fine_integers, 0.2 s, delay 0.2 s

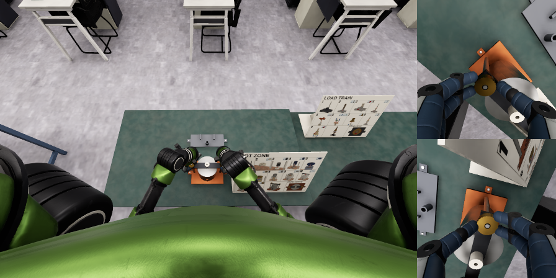R 302 -71 192, -1 -1 -100, -94 -34 1, 21, tips 0 -20 144, 12 18 145, -12 18 145. L 302 84 191, -1 0 -100, 68 -73 -1, 27, tips 0 22 145, 12 -21 146, -12 -22 147. Base. Head 0 66. Camera 90 1 968, 41 0 -91, 0 -100 0
30202,-7086,19162,25616,-17994,-6,2114,0,-1993,14369,1152,1817,14504,-1151,1845,14540,30162,8388,19150,-29173,-11448,119,2683,0,2246,14505,1151,-2107,14628,-1152,-2187,14666,0,0,0,-17,11486

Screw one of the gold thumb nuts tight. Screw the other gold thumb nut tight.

30297,-7277,19204,14915,-27603,-21,553,0,-552,13869,1152,712,14202,-1152,617,14189,30095,8297,19119,-31219,2834,101,579,0,330,13802,1151,-591,14132,-1151,-686,14167,5,17,0,-12,11485
